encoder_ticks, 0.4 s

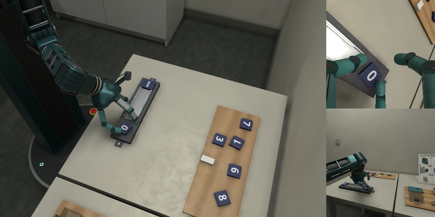R joints 23 -16 122 40 -103 34, 388 -13 806, 65 2 -76, 39 -87 31, 57, tips 0 -35 152, 30 17 153, -35 20 153. Torso joints 665. Camera 773 -390 1606, -32 49 -81, 83 55 0
2314,1867,3441,2502,881,2433,57,0,-35,152,30,17,153,-35,20,153,665

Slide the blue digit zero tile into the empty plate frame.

2316,1864,3402,2499,911,2407,54,0,-35,152,30,18,153,-31,18,153,665
